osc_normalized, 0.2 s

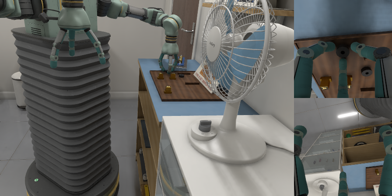R 384 -240 199, 0 0 -100, 0 100 0, 142, tips 0 -82 147, 71 41 147, -71 41 147. L 395 365 25, 1 0 -100, 41 91 0, 36, tips 0 26 146, 23 -13 146, -23 -13 147. Base. Camera 950 -710 391, -49 77 -41, 83 55 5

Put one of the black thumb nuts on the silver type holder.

[0.000, 0.000, 0.000, 0.000, 0.000, 0.000, -1.00, 0.000, 0.000, 0.000, 0.000, 0.000, 0.000, 0.000, 0.000, 0.000, 0.001, -0.001, -0.002, 0.000, 0.000, 0.000, 0.63, 0.000, -0.033, -0.003, -0.029, 0.016, -0.003, 0.033, 0.021, -0.001, 0.000, 0.000, 0.000]
